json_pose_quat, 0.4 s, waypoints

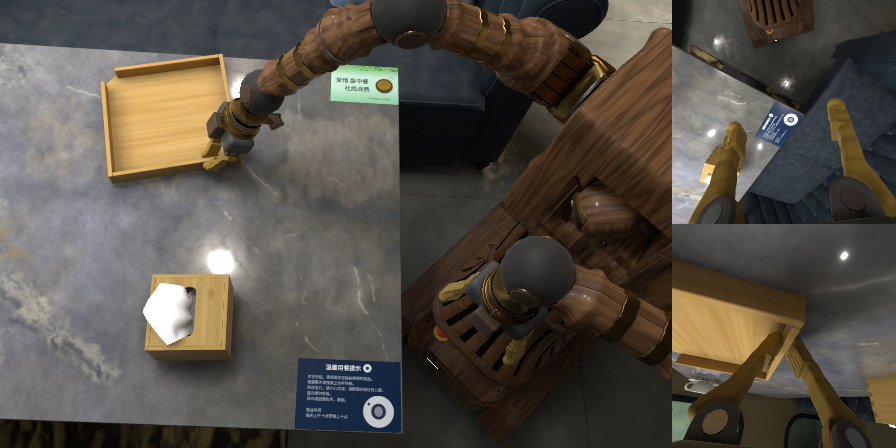R 485 -581 29, 43 -25 -87, 51 86 0, 7. L 428 -40 237, 0 0 -100, 0 100 0, 100. Camera 743 -56 1024, -31 -25 -92, -73 68 6
{"right": {"position": [0.485, -0.581, 0.029], "rotation": [0.247, 0.256, 0.932, -0.068], "gripper": 0.007}, "left": {"position": [0.428, -0.040, 0.237], "rotation": [0.000, 0.000, 1.000, 0.002], "gripper": 0.100}}

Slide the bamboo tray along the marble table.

{"right": {"position": [0.434, -0.443, 0.029], "rotation": [0.245, 0.336, 0.905, -0.088], "gripper": 0.000}, "left": {"position": [0.429, -0.040, 0.237], "rotation": [0.000, 0.000, 1.000, 0.001]}}
